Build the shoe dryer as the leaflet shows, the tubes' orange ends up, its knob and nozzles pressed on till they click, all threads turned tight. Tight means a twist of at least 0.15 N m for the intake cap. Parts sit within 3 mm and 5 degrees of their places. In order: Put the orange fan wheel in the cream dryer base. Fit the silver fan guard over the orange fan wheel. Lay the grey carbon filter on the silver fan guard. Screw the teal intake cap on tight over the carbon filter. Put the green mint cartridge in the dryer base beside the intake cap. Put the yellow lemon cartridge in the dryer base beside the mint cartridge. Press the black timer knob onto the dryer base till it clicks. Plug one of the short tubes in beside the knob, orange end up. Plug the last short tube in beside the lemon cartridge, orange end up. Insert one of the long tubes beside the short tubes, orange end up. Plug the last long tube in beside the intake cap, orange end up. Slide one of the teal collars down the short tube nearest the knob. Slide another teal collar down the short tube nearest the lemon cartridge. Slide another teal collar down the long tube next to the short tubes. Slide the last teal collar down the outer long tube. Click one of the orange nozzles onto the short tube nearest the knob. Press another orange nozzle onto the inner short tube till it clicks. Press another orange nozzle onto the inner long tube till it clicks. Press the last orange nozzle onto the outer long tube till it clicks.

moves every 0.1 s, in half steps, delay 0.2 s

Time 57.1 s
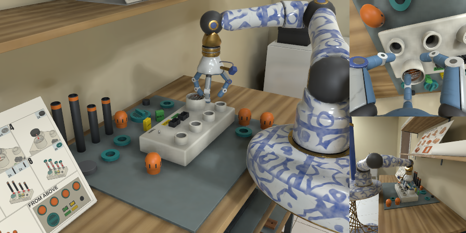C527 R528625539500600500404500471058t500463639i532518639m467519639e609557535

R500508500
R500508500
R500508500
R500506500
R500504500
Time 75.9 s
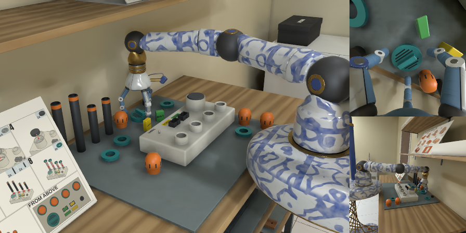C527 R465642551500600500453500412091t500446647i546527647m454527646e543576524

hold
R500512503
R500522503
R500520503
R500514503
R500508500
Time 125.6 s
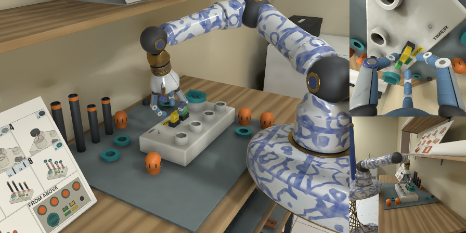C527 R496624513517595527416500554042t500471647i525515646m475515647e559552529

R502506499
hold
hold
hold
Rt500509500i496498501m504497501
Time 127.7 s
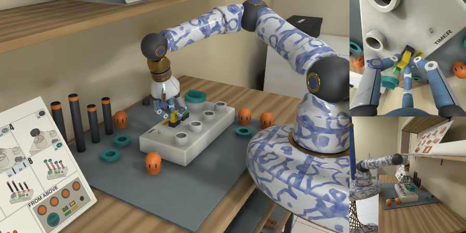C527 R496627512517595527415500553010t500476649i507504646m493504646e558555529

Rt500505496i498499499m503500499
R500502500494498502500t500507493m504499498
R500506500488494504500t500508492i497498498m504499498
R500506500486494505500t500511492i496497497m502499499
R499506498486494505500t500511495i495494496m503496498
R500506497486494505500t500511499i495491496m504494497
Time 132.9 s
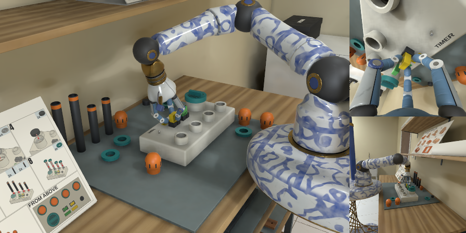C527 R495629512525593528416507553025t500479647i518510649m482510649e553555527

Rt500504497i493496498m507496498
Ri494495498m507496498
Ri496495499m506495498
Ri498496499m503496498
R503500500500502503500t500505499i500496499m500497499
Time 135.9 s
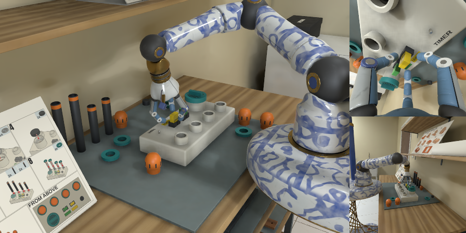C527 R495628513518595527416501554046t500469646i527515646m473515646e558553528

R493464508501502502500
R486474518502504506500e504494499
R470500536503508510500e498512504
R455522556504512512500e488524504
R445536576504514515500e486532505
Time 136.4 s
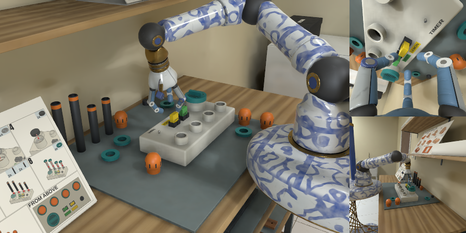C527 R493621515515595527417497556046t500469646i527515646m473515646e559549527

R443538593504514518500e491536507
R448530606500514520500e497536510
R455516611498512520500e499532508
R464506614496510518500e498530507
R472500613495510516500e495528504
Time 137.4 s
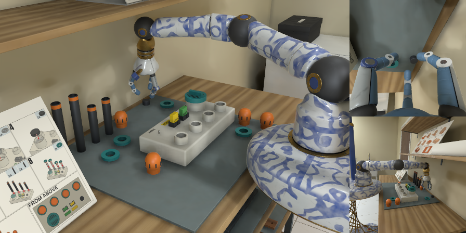C527 R470630569494598520437481575046t500469646i527515646m473516646e552566529

R495542549497514515500
R496536528499510511500
R496526511499506508500
R498512504
R498504501
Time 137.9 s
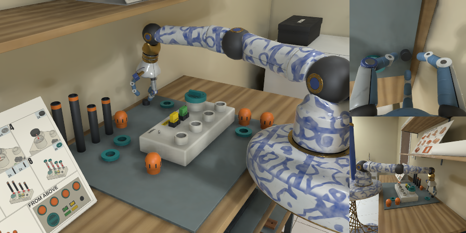C527 R469639582483597516448477582046t500469646i527515646m473516646e547576527

hold
hold
hold
R500512500
R500524500
R498524501
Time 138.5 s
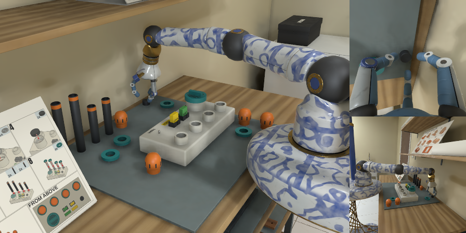C527 R468641582482597517449477583046t500469646i527515646m473516646e548577527

R500516500
R499510498
R500504500
R500502500
hold
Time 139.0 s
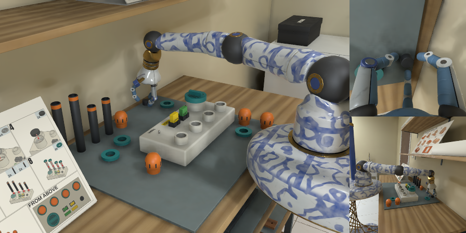C527 R468645583482597516449477583046t500469646i527515646m473516646e547579527

R500502500
hold
Rt500502500i498499500m502499500
Rt500504500i496498500m504498500
hold
Rt500504500i496498500m504498500
Rt500504500i496498500m504498500
Rt500504500i496498500m504498500
Rt500504500i496498500m504498500
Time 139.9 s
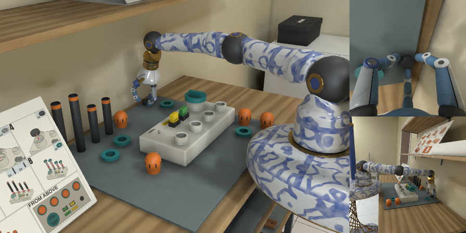C527 R468646582482597516449477583036t500474646i523513646m477513646e547579527

Rt500504500i496498500m504498500
Rt500504500i496498500m504497500
Rt500499500i499500500m500499500
Rt500509496i488493494m512493494
Rt500519491i476486485m524486485
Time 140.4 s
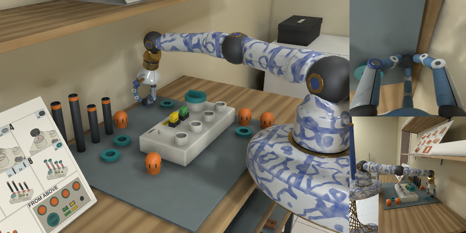C527 R468646583482597517449477583027t500478647i519511647m481511647e547579527

R500498500t500526486i469482477m531482477
R500482497500498500500i471483478m530483478
R501468492500496500500i473484481
R502462473499490498500i474485481m526481480
R503458452498486497500i473485480m523480482e536474517
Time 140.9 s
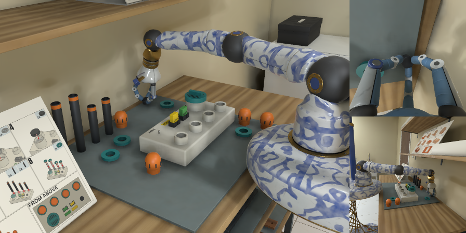C527 R468643582482597516448477582020t500481645i515508645m487512644e548578527

R503460429496484498500e542472521
R504462411495482496500i472485480m522478483e544470517
R507466398495478496500e537472515
R506470394495476496500e533476510
R506472391497476500500m522478482
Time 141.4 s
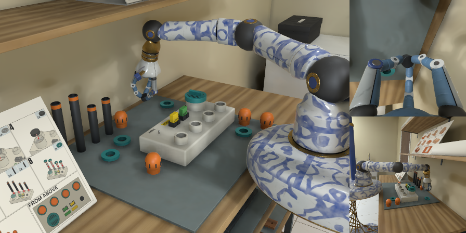C527 R469633564483598512436479574020t500481645i515508645m487512644e558570532

R511476390498476501500
R515480389500474503500e528480506
R520484388500472503500m522477481e525488506
R526486391500474503500e524486504
R534486390500476503500e525482503
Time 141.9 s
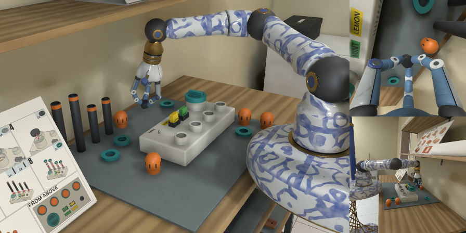C527 R473626534479597508420478556020t500481645i515508645m486511645e567563535

R540488392498478501500e522484503
R544490400498480501500e516488501
R537498418497480500500i473485480m522477481
R528506438497484500500
R516512462497488500500
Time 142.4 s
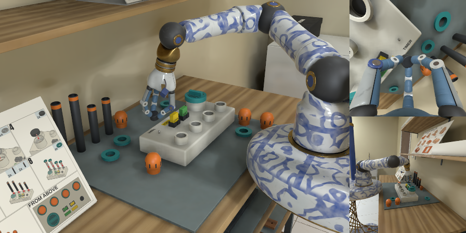C527 R483624505476597505411476538020t500480645i515508645m486510645e573558535

R508514481497492500500
R502508493m522477481
hold
hold
R500500500
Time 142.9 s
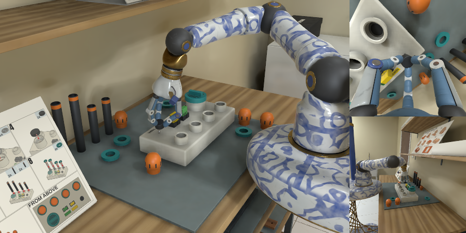C527 R486626498475597501408476531020t500480646i514508645m485510645e574559536

Rt500524486i475485481
hold
hold
R500500500497500502500t500536475i464479466m534473467
R501500502491500505500t500541467i460476455m539471456
R501502502488500507500i459476454m540471455
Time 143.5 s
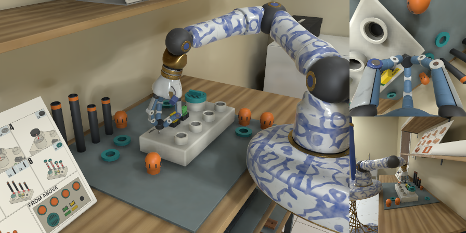C527 R486626498475597501408476531020t500480645i514508645m485509645e574559536

R500502503488500507500e523528510
R500502503486500505500t500539469i460475453m540470454
R501502504486502505500
R502502503488502507500
R501502502486500508500
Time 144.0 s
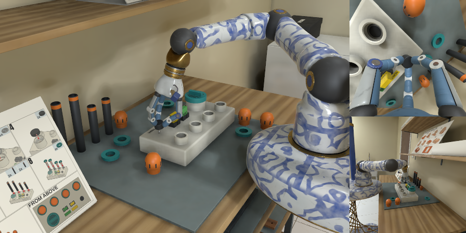C527 R486627498470595490409475534019t500482644i514509645m485510644e579565538

R501502502485500507500t500538471
R501504504488502507500
R501506502491502505500
R500508500494500502500
R500510500
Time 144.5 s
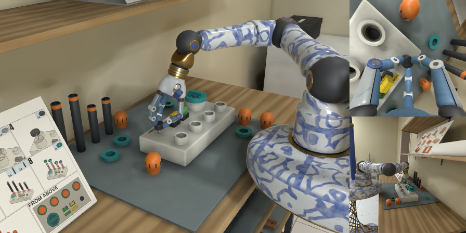C527 R486628499464591479412474538019t500482644i514509645m485510644e586571540

R500510500e501516502
R500510500e501514502
R500512500
R500512500
R500510500
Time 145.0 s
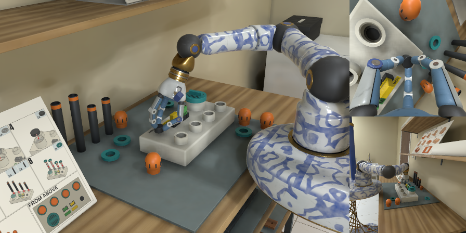C527 R486630499463590477412474539019t500482644i514509645m485510644e587575540

R500510500m539468455
R500512500
R500516500
R500518500
R500522500i458475450m543474452
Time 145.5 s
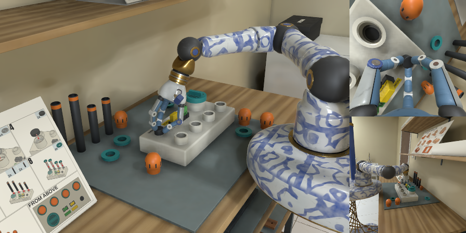C527 R486632499463590477412473539019t500482644i514509645m485510644e587576540

R500526500
R500528500
hold
R496500501500500497500
R496500501502500496500
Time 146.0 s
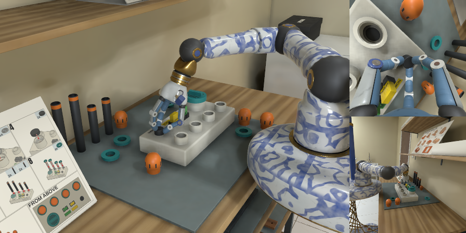C527 R487633499461589476412472539019t500483643i515510645m487513644e588577540

R497502500
hold
hold
hold
R497500500503498498500t500523487i471483478m528481479
R497498500t500502499i497498499m503498499
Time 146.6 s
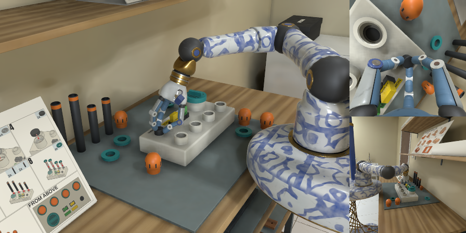C527 R487632499462589476412473540019t500483643i515510645m487512644e588576540

R497494500t500499500i501500500m500500501
R497490500t500499500i501501500m499501500
R499482498t500500499i502502500
R496476501t500499499i503502500m499501499
R481474512506496505500t500491501i510505501m491504501
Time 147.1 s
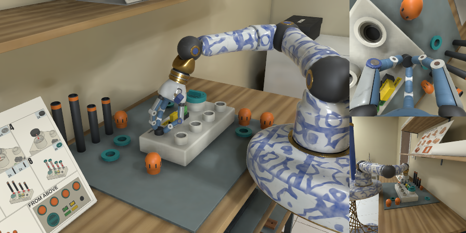C527 R486631499463590477412474539024t500479645i515510645m484513646e587574540

R464474523513494510500t500484502i515508501m485506501e483488498
R441472541517492515500t500485502i514507501m485505501e469494496
R421472559521490517500i510505500m489503500e461494495
R413476570525488516500i505502500m494502500e454492493
R412478573527488515500t500498500e446490489
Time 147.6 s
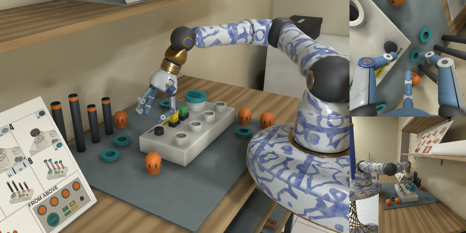C527 R476623506457589484412463531054t500464646i530518646m471518646e583571539

R409482563528488516500e445496487
R407488550528488516500e439500484
R421500531524492514500e448506485
R438508518519494511500
R462512509512496509500
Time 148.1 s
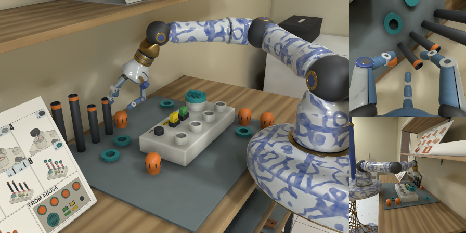C527 R451619522446584498416446509061t500461646i533519646m467520646e567570536

R481516502508498507500
R494510499
hold
hold
hold
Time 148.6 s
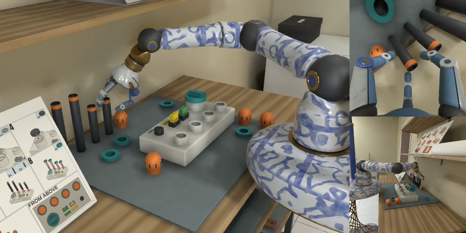C527 R443621524441581503419441502061t500461646i533519646m467520646e561571534

hold
R503508500498502501500
R506516498497502502500
R504514499
hold
R500500500
hold
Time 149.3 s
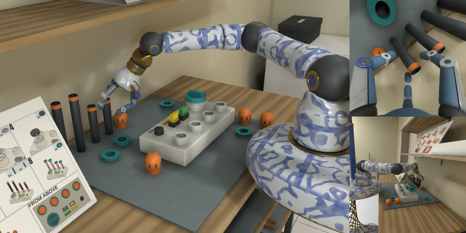C527 R444624524440580503420440504061t500461646i533519646m467520646e562573535

hold
R500500500t500499501i496498502m504497502
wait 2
Ri496498502m504498502
Ri495497501m505497501
Ri495497500m505497500
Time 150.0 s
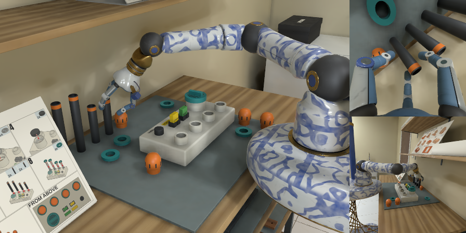C527 R444624524440580503420440504056t500460647i530517648m470517648e562573535

Ri493496499m507496499
Ri493496499m507496499
Ri493496499m507496499
Ri493496499m507496499
Ri493496499m507496499
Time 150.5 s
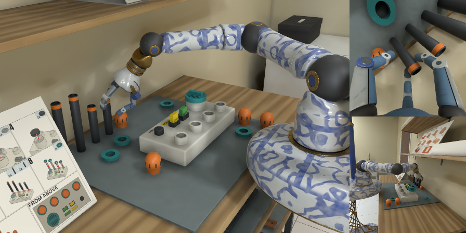C527 R444624524440580503420440504043t500460647i521512648m479512648e562573535

Ri493496498m507496498
R500498500i493497498
R500484500m507498498
R500470500i493499498
R502464499e502486499
R508466497500496500500e506490501
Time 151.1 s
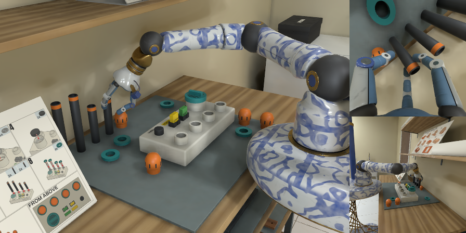C527 R444623524440580503420440504039t500460647i519509649m481509649e562572534

R523470487500490503500e525496509
R544476476501482504500e548500516
R567480463502474506500e569504520
R584480452501470507500e583504519
R591468447501468504500e585500515
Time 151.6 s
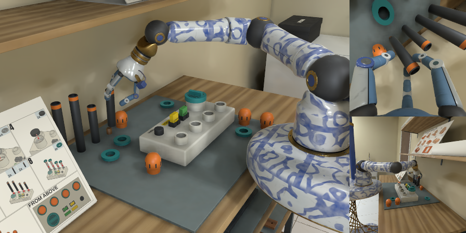C527 R449614521439579499421439498039t500460647i519509649m481509649e568570536

R592460446501470502500e577494508
R591450447502470499500e569492504
R588446447503472498500e561488501
R588452444502472496500e556486497
R590464443499472493500e550494496
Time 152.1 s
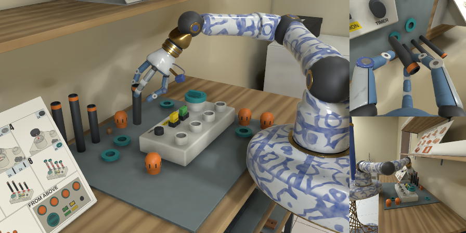C527 R474604506438577483427436475039t500460647i519509649m481509649e590569540

R590482443498472491500e546508497
R582498446497474492500e540516496
R565512457495478494500e530522497
R547522469496484495500e524526499
R525522483498490497500
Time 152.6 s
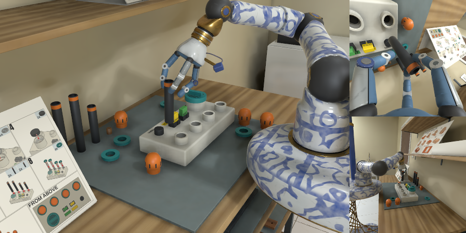C527 R498597491448580470433440457039t500460647i519509649m481509649e605568539

R509516493499494498500
R503508498499496498500
hold
R500500500
hold
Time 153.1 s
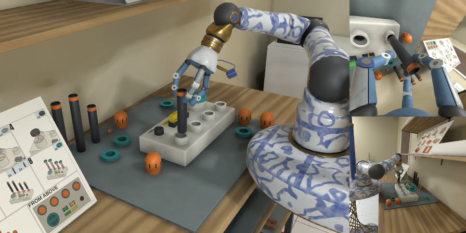C527 R505601486452580464436440452039t500460647i519509649m481509649e609573538

hold
hold
R497502500
R494506499
R496508498503500500500
